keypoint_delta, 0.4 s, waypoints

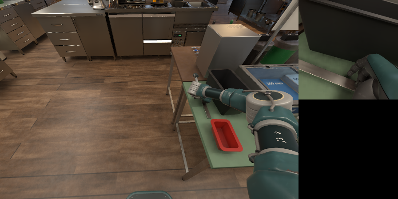R 365 622 557, 3 91 40, 100 -2 -3, 39, tips 15 10 124, 15 84 126, 6 43 74, -10 40 66, -22 39 60. Base. Head -2 49. Camera 643, 0 75 66, 100 0 0

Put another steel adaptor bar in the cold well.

R501510499493499501502501501t500500500i500500500m500500500r500500500l500500500 B500500500
